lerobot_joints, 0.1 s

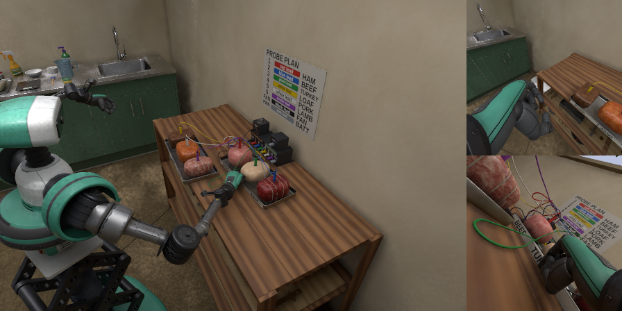R joints 46 51 -56 78 -42 -7 92, 687 -283 17, 69 2 -72, 66 39 64, 0, tips 21 44 80, 18 45 123, 6 43 75, -10 40 66, -22 39 59. L joints 108 92 -85 116 76 -63 80, 511 373 273, 35 -47 -81, -77 -64 4, 12, tips 17 -28 107, 17 -66 107, 7 -44 74, -10 -40 66, -21 -39 59. Torso joints 266. Base. Camera -155 -894 905, 65 49 -57, 60 -80 0
{"right_j1.pos": 46.4, "right_j2.pos": 50.6, "right_j3.pos": -56.2, "right_j4.pos": 77.8, "right_j5.pos": -42.3, "right_j6.pos": -6.7, "right_j7.pos": 91.5, "right_grip.pos": 0, "right_thumb_x.pos": 21.4, "right_thumb_y.pos": 43.6, "right_thumb_z.pos": 80.4, "right_index_x.pos": 17.7, "right_index_y.pos": 45.0, "right_index_z.pos": 123.5, "right_middle_x.pos": 6.0, "right_middle_y.pos": 43.4, "right_middle_z.pos": 74.5, "right_ring_x.pos": -9.8, "right_ring_y.pos": 39.8, "right_ring_z.pos": 66.1, "right_little_x.pos": -21.9, "right_little_y.pos": 39.0, "right_little_z.pos": 59.3, "left_j1.pos": 107.9, "left_j2.pos": 91.8, "left_j3.pos": -84.6, "left_j4.pos": 115.8, "left_j5.pos": 76.4, "left_j6.pos": -62.6, "left_j7.pos": 79.7, "left_grip.pos": 12, "left_thumb_x.pos": 17.3, "left_thumb_y.pos": -28.1, "left_thumb_z.pos": 106.5, "left_index_x.pos": 17.4, "left_index_y.pos": -66.0, "left_index_z.pos": 107.5, "left_middle_x.pos": 6.6, "left_middle_y.pos": -43.5, "left_middle_z.pos": 73.7, "left_ring_x.pos": -10.0, "left_ring_y.pos": -40.5, "left_ring_z.pos": 66.1, "left_little_x.pos": -21.0, "left_little_y.pos": -39.3, "left_little_z.pos": 59.3, "t1.pos": 266.3, "forward.pos": 0.0, "left.pos": 0.0, "turn_left.pos": 0.0}

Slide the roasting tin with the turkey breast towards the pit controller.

{"right_j1.pos": 46.2, "right_j2.pos": 54.6, "right_j3.pos": -58.3, "right_j4.pos": 84.1, "right_j5.pos": -39.7, "right_j6.pos": -10.7, "right_j7.pos": 90.8, "right_grip.pos": 0, "right_thumb_x.pos": 21.4, "right_thumb_y.pos": 43.8, "right_thumb_z.pos": 80.1, "right_index_x.pos": 12.8, "right_index_y.pos": 68.6, "right_index_z.pos": 128.2, "right_middle_x.pos": 6.0, "right_middle_y.pos": 43.8, "right_middle_z.pos": 75.3, "right_ring_x.pos": -10.0, "right_ring_y.pos": 39.4, "right_ring_z.pos": 66.3, "right_little_x.pos": -21.8, "right_little_y.pos": 38.9, "right_little_z.pos": 60.0, "left_j1.pos": 107.9, "left_j2.pos": 91.8, "left_j3.pos": -84.6, "left_j4.pos": 115.8, "left_j5.pos": 76.4, "left_j6.pos": -62.6, "left_j7.pos": 79.7, "left_grip.pos": 12, "left_thumb_x.pos": 17.3, "left_thumb_y.pos": -27.6, "left_thumb_z.pos": 106.4, "left_index_x.pos": 16.9, "left_index_y.pos": -66.2, "left_index_z.pos": 107.4, "left_middle_x.pos": 6.6, "left_middle_y.pos": -43.6, "left_middle_z.pos": 73.4, "left_ring_x.pos": -10.0, "left_ring_y.pos": -40.4, "left_ring_z.pos": 66.1, "left_little_x.pos": -20.7, "left_little_y.pos": -39.3, "left_little_z.pos": 59.4, "t1.pos": 266.4, "forward.pos": 0.1, "left.pos": -0.1, "turn_left.pos": 0.0}
